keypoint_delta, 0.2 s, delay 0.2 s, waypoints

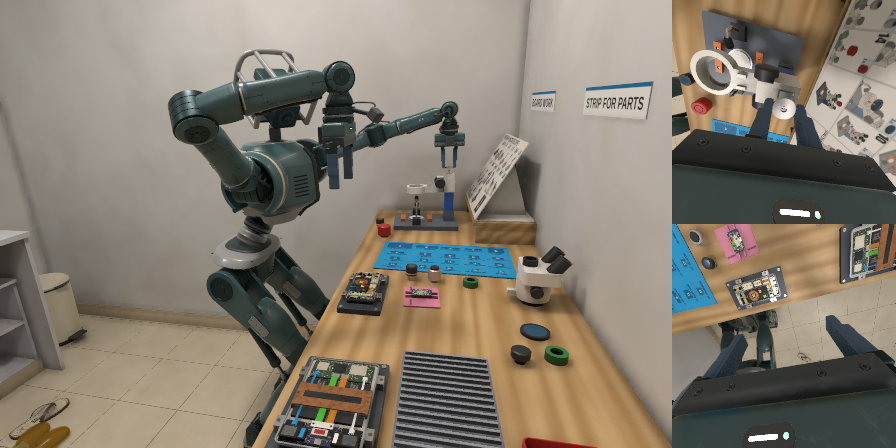R 6 152 854, 0 100 0, -27 0 -96, 110. L 434 238 1532, 2 100 0, 98 -2 -20, 30. Base. Camera 484, -1 29 96, 100 5 0

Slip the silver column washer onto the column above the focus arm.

R500500500 L501502501470501506529500494 B500500500
